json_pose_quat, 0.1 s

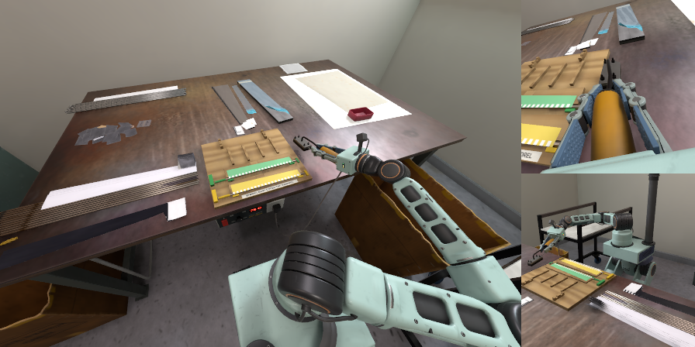R 434 -281 882, 89 27 -36, 29 -96 0, 30. Base. Head -18 50. Camera -6 111 1367, 61 -20 -77, -31 -95 0
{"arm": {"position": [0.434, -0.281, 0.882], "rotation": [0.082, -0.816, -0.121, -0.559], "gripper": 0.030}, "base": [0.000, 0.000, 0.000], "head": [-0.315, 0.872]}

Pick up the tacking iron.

{"arm": {"position": [0.428, -0.261, 0.891], "rotation": [0.128, -0.798, -0.188, -0.558], "gripper": 0.000}}
